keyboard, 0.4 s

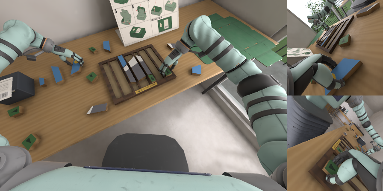R 120 410 323, 0 100 -1, -90 -1 -44, 34, tips 12 17 104, 20 63 106, 5 64 105. L -386 420 382, 0 100 0, -99 0 -13, 37, tips 13 -15 104, 20 -65 105, 6 -65 105. Base. Camera 1240, -1 91 41, 100 1 0

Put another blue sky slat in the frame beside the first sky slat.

R> r1 z13 thumb 1 -6 0 index 0 4 0 middle 0 5 0 L> r1 x15
